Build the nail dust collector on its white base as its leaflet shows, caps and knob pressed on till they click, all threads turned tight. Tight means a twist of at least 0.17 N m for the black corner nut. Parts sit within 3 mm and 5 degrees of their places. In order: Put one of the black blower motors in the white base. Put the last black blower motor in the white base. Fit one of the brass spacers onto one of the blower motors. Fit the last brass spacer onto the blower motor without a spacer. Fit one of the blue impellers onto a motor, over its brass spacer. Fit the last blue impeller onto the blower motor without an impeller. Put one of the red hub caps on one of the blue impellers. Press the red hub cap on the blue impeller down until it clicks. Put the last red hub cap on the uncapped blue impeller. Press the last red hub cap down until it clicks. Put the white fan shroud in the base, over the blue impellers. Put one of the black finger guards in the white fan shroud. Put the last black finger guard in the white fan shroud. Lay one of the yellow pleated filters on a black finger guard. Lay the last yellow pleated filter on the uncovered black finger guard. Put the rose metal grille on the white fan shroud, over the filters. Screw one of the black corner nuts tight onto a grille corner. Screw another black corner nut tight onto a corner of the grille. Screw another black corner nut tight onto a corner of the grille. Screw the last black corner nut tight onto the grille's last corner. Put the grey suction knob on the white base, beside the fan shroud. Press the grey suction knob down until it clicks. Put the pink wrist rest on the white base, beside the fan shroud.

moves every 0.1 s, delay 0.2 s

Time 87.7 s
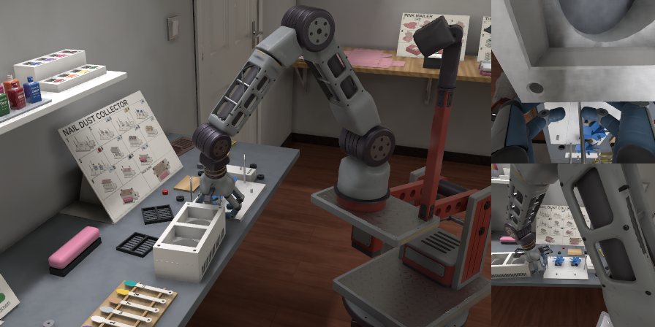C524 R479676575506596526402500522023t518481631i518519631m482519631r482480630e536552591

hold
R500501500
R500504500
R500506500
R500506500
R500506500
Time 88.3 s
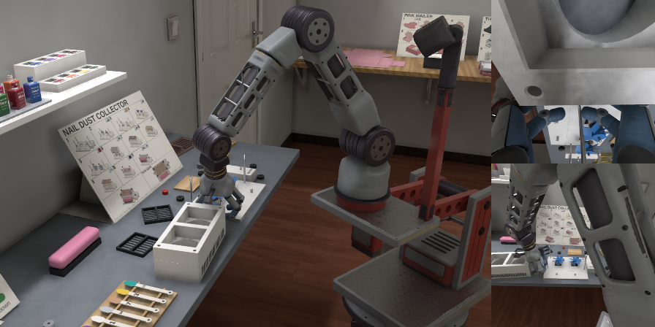C524 R479677575506596526403500522023t518481631i518519631m482519631r482480630e536552590

R500506500
R500506500
R500506500
R500505500
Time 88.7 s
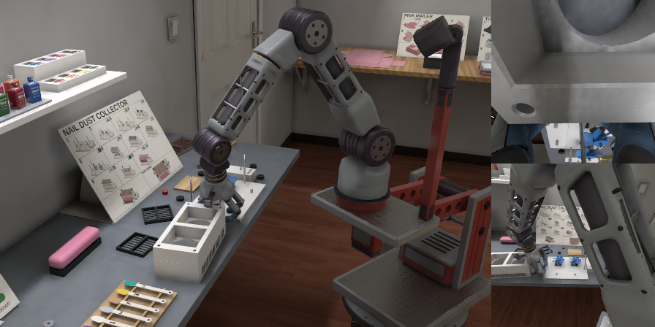C524 R479679575506596526403500522023t518481631i518519631m482519631r482480630e534553590

hold
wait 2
Rt500504500i500496500m500496500r500503500
Rt500506500i500495500m500495500r500505500
Ri500495500m500495500
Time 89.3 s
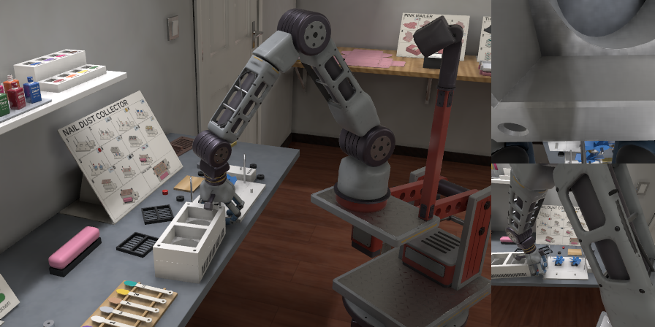C524 R479681575506596526403500522023t518481631i518519631m482519631r482480630e534554589

Rt500503500i500495500m500495500r500505500
Rt500498500i500499500m500495500r500505500
R500501500i500500499m500495499r500505500
Rm500494499r500505500
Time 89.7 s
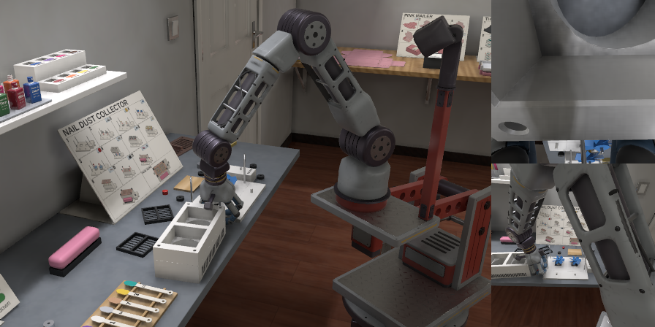C524 R479681575506596526403500522013t518486631i518515631m482514631r482485630e534554589

Rm500495500r500505500
Rm500495500r500505500
Rt500502499m500499500r500501500
Rt500505499i500496499m500497498r500503498
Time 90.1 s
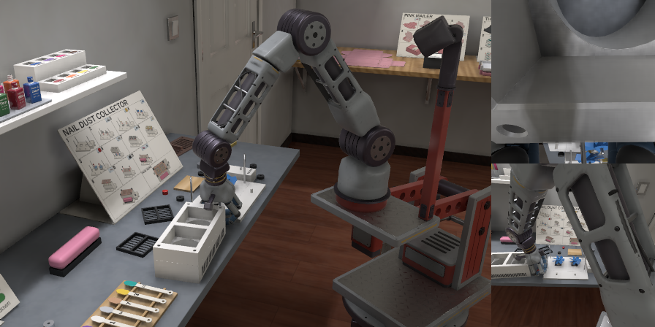C524 R479681575506596526403500522015t518484631i518515630m482507630r482491631e533554589

Rt500503500i500499501m500498500r500502500
Rt500502500i500499500m500498499r500502499
Rt500503498i500495497m500495497r500505497
Ri500495497
Rt500504498i500494498m500494497r500506497
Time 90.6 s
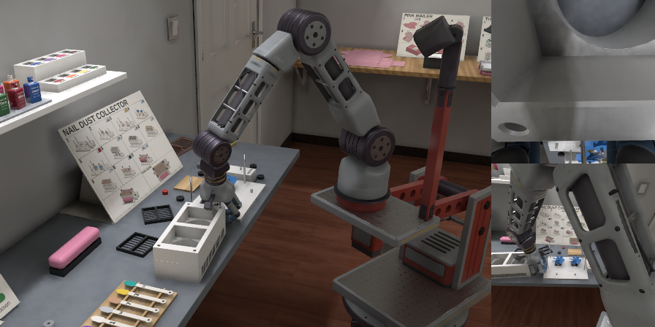C524 R479681574506596526403500522013t518486631i518515631m482506631r482493631e534554589

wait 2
R500493500
R500483500
R499469499i500494497
R497459498
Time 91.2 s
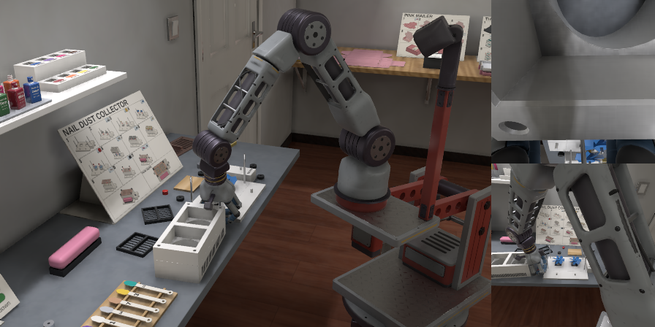C524 R479680575506596526403500522012t518486631i518514631m482505630r482493630e534553589

R494448497
R493442497
R493438499500503500500
R494444506500505500500
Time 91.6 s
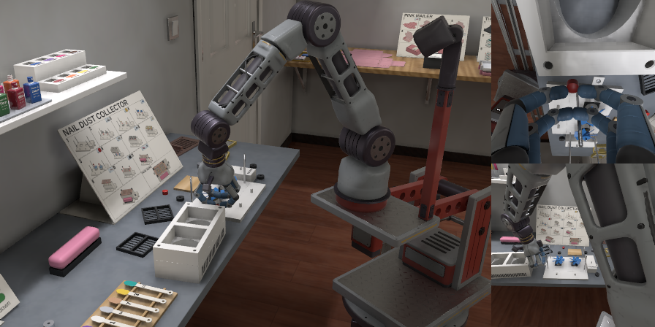C524 R478665574506596526402500522012t518486631i518514631m482505630r482493630e541548593

R496473525500508500500
R498506543500509499500
R498527554500507499500
R498531554
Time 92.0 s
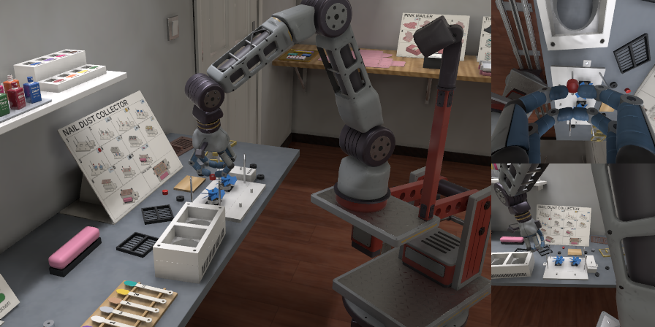C524 R475644577507597525404499528012t518486631i518514631m482505630r482493630e548544599

R498530549
R498527541
R498523526
R499520513
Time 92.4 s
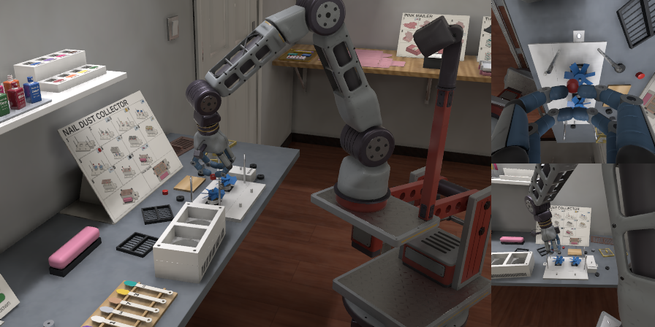C524 R475656598509597524406501534012t518486631i518514631m482505630r482493630e545544605

R500512504
hold
R500500500
hold
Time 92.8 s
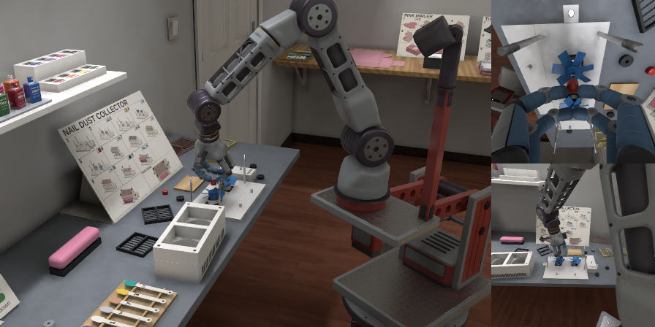C524 R474664605509596525406500534012t518486631i518514631m482505630r482493630e541545607

hold
R500500499
R499502497500500501500
R498504496499500501500
R498505497
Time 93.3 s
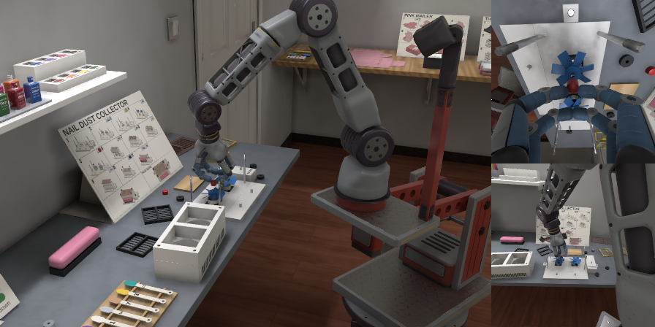C524 R474664605509596525406500534012t518486631i518514631m482505630r482493630e541545607

R499504498
hold
R500503500
R500503500
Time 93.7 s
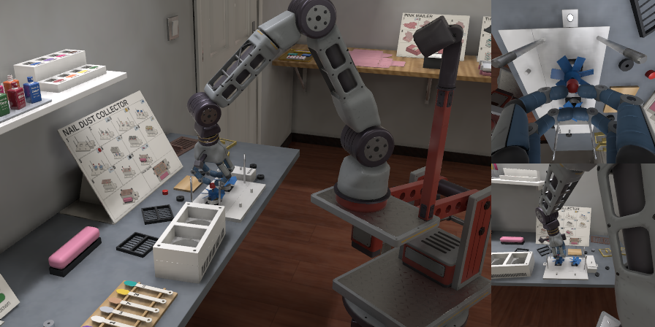C524 R474665604508597524406500534012t518486631i518514631m482505630r482493630e540546607

R500504500
R500503500
R500505500
R500505500
